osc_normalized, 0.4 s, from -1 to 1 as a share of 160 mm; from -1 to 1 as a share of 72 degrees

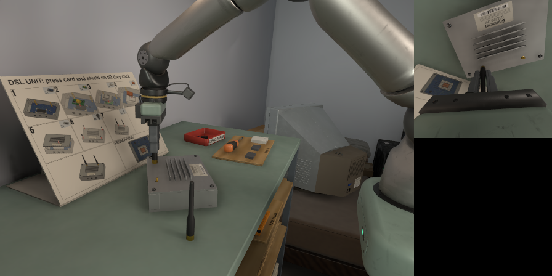R 636 77 93, 0 0 -100, -45 89 0, 14. Base. Camera 228 651 322, 39 -88 -28, -91 -42 4

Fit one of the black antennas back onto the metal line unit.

[0.000, 0.000, 0.006, -0.001, 0.000, 0.527, 0.55, 0.000, 0.000, 0.000]
